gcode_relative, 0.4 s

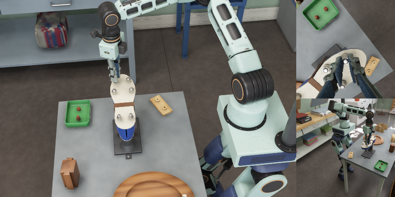R 477 -239 230, 0 0 -100, -43 -90 0, 15. Base. Camera 447 863 1267, -6 -68 -73, -99 10 -2

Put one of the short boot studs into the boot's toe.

G91 G1 X0.1 Y-0.1 Z-6.9 A0.0 B0.0 C0.0 S10.3
